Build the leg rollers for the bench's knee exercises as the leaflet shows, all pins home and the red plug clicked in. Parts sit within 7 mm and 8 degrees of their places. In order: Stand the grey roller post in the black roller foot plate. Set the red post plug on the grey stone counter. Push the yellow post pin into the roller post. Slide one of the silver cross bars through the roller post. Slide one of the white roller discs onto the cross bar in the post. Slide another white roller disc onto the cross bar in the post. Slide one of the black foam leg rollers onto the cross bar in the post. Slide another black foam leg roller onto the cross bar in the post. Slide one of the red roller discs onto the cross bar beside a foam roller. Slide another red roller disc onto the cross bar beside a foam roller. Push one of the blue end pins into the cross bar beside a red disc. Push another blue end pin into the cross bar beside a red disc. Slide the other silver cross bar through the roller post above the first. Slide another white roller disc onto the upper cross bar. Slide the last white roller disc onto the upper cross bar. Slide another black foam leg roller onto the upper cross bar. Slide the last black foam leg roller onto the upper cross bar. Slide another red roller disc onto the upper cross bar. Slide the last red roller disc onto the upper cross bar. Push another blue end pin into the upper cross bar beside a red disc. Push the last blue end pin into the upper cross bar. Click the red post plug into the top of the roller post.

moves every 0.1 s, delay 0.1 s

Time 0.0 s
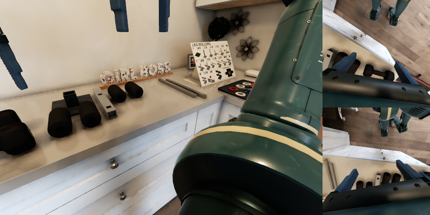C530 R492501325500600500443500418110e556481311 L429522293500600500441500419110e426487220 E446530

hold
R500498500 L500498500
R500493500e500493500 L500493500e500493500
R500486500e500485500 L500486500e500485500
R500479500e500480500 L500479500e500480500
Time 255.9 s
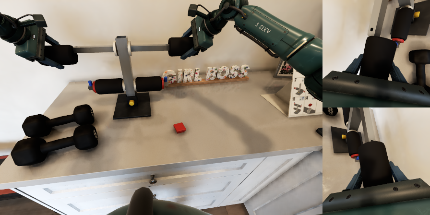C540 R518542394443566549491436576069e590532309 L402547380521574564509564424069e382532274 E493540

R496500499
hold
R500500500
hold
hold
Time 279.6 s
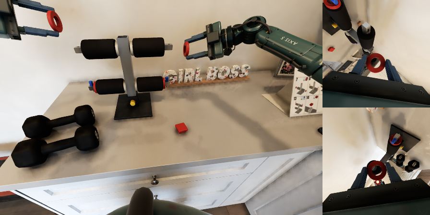C540 R522540386413536532509577437052e602536302 L420517367575529560494413549052e378542270 E493540

R489503506 L477540527
R489502504 L484538522
R489501502 L492532517500500500500
R490500500500501500500 L503521511
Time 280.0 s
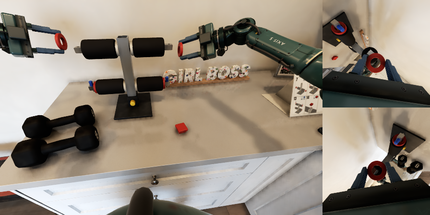C540 R516542389413536533508577437052e598536305 L411533378576528559494413549052e384546277 E493540

R492500500 L511511507
R495500499 L510503503
R498500500 L504501501
hold
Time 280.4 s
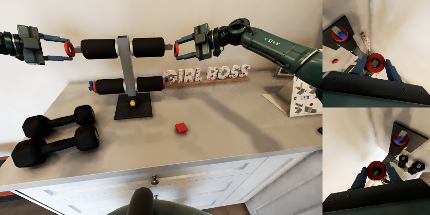C540 R513542389413536534508577437052e597536306 L413539381576528559494413549052e386548279 E493540

hold
hold
R498500500 L501500500
R495500500 L502500500500501500500
R494501500500499500500 L503500500
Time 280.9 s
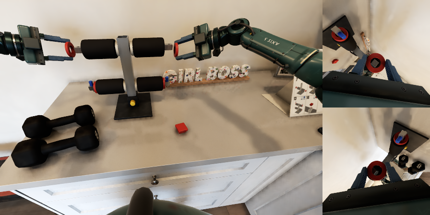C540 R513542389413536534507577437052e597536306 L414539381576528559494413549052e386548279 E493540

R494501500 L503500500
R495501500500500501500 L504500500
R497500499 L505500500
L506500501
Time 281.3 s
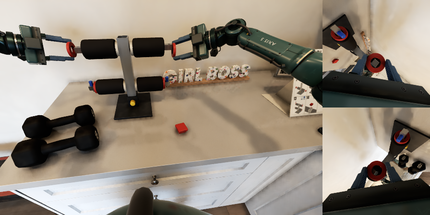C540 R510542389413536533507577437052e596536307 L415539381576528558495413549052e386548279 E493540

L506500501
L506500501500501499500
L506500500
L505500500500500500500
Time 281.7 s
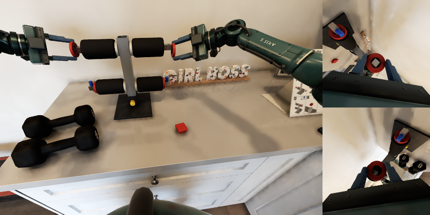C540 R510542389413535534507577437052e596536306 L417539382577528558494413550052e386549280 E493540

hold
hold
hold
R499500501500499500500 L503499500
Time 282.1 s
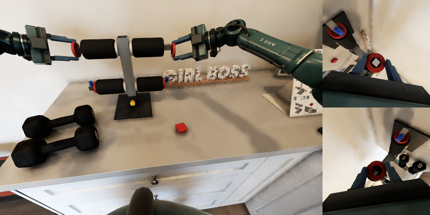C540 R510542389413535533507577437052e596536306 L419539382577528558494413550052e386549280 E493540

R499500502 L508499500
R499500503500498500500 L513500500500499500500
L514500500500498499500
R499500502 L510500500
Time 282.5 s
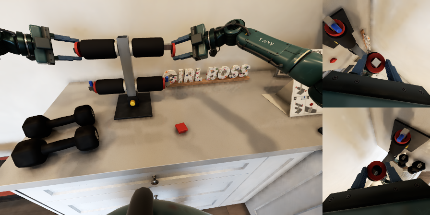C540 R510542390412535532509577437052e594536307 L423539382576528559494413550052e386550279 E493540

L506501500500500500514
hold
hold
hold
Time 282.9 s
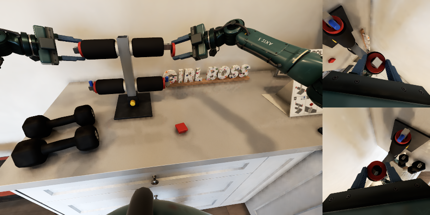C540 R510542390412535532509577437052e594536308 L425539382576528559493413549052e386551279 E493540

hold
hold
hold
hold
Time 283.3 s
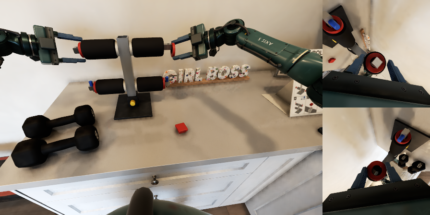C540 R510542390412535532509577437052e594536308 L425539382576528559493413549066e386551279 E493540

R500499500 L498500500
R503499501 L489500499
R505498502 L479501496
R505496504 L475508491
R503495505 L479517488
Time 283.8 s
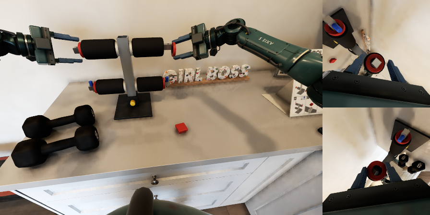C540 R511542390412535531509577437052e594536308 L421540381576528559493413549066e385550278 E493540

R502494505 L489520488
R502495505 L497517490
L501510494
R500499501
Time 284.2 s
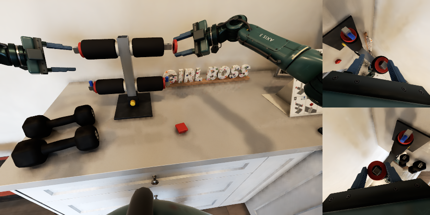C540 R512539392412535531509577437052e592535308 L415547376576528559493413549066e381554272 E493540

hold
hold
hold
R498499499 L502500500
R496499499500499499500 L505500500500499500500
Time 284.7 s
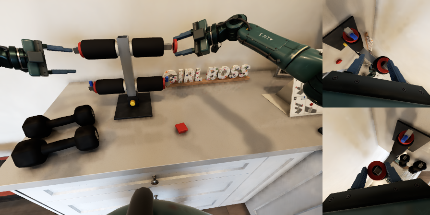C540 R512539393412535532509577437052e592535309 L415548376576528559493413549066e381555272 E493540

R495498499 L505501500
R495499499 L503501500
R495500499
R495500499
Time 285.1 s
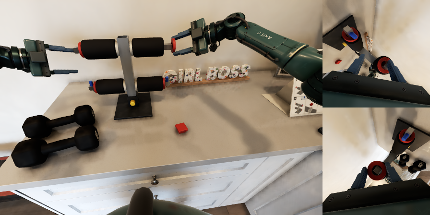C540 R510539392412536531510577437052e591534309 L417548376575528560493413549066e381555271 E493540

R496500499
R496500500
R495499500
R495499500
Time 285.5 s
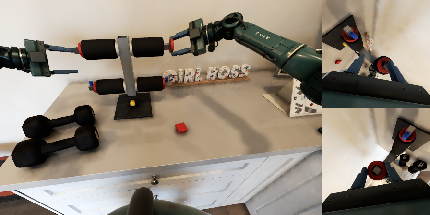C540 R508539392412536531510577437052e590534309 L417548376575528560493413549066e381555271 E493540

R496500499
hold
R499500500
hold
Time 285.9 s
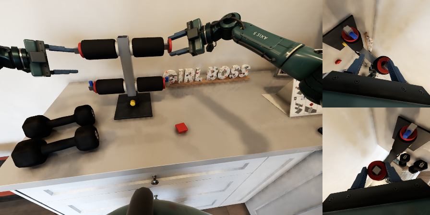C540 R506539392412536531510577437052e590534310 L417548376575528560493413549066e381556271 E493540

hold
R497500500500501500500
R493500499 L501500500
R488500498
R486500498500500501500
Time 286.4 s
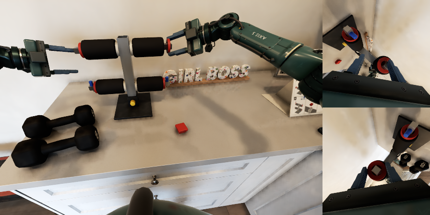C540 R505539391412536532509577437052e589534310 L417548376575528560493413549066e381556271 E493540

R489500498
R494501499
R498500500
hold
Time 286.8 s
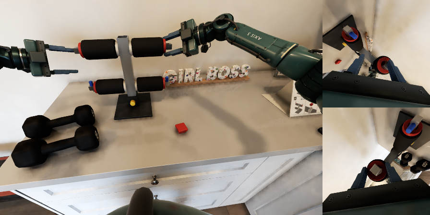C540 R501539391412536532509577437052e588534310 L417548376575528560493413549066e381556271 E493540

hold
R499500500500500500514
hold
hold
hold
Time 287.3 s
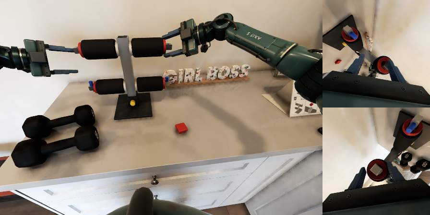C540 R500539391412536531509577437066e588534311 L417548376575528560493413549066e381556271 E493540

R507498498 L496500499
R517493494 L489500498500501501500
R526489491 L486500492500502505500
R528489489 L489500484500505512500
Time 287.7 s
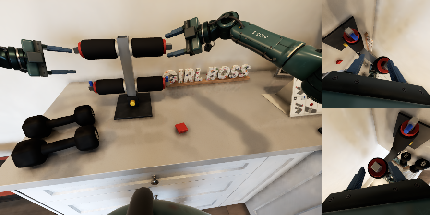C540 R505537389412536532509577437066e590533309 L414548375576529559494413549066e380555271 E493540

R523496487504494497500 L495502478500508518500
R513507484510485492500 L502504474500509520500
R504520482514477488500 L506507473499509521500
R501526480517472485500 L506509473499510522500
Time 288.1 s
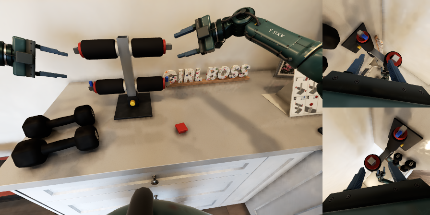C540 R513537383411540523523582447066e596534306 L413549365572547551522415548066e377551268 E493540

R501529478519469484500 L507508472499510523500
R501528478520468484500 L508509473499510522500
R502529479520468484500 L508508472500510522500
R503530480520468484500 L507508473500510522500
